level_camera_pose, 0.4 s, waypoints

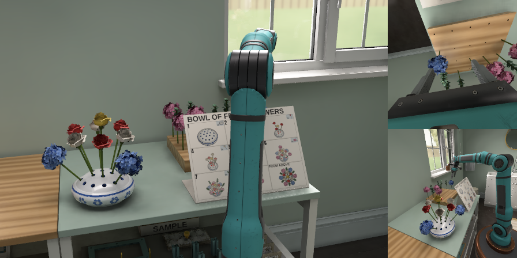R 233 383 1654, -11 96 24, -94 -2 -34, 88. Base. Camera 1423, 0 30 95, 100 1 0
R558596664489596524406498466088 B500500500

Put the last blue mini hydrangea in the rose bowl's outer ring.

R571605679495598519404500472088
